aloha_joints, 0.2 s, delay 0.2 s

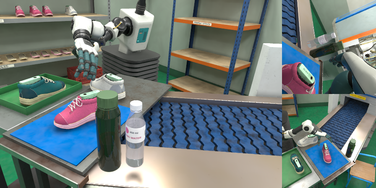R joints 54 63 85 44 -70 -19, 589 -662 177, 22 -46 -86, 98 6 21, 96, tips 15 -12 123, 21 106 124, 4 106 125, -13 107 122, -28 104 102. Torso joints 119. Camera 1268 -963 442, -69 59 -42, 64 77 3
[0.945, 1.102, 1.477, 0.768, -1.220, -0.327, 1.00, 0.015, -0.012, 0.123, 0.021, 0.106, 0.124, 0.004, 0.106, 0.125, -0.013, 0.107, 0.122, -0.028, 0.104, 0.102, 0.119]

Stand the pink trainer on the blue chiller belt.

[0.970, 1.000, 1.429, 0.649, -1.247, -0.396, 1.00, 0.015, -0.012, 0.123, 0.021, 0.106, 0.124, 0.004, 0.106, 0.125, -0.013, 0.107, 0.122, -0.028, 0.104, 0.102, 0.119]
